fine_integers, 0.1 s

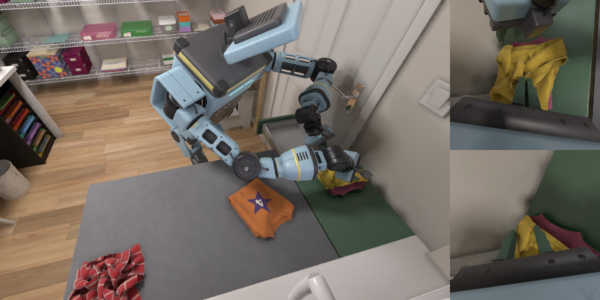R 703 94 873, 48 61 -63, 16 -77 -62, 37. L 569 110 877, 66 5 -75, -54 -67 -51, 3. Base. Camera 604 -647 1553, -43 53 -73, 78 63 0
70262,9416,87341,-23530,248,-6841,3650,56887,11048,87694,-24469,10655,-8919,310,0,0,0

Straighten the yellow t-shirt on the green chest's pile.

70301,9819,87244,-23777,-1601,-7631,3650,56853,11061,87698,-24458,10657,-8920,0,1,-4,0
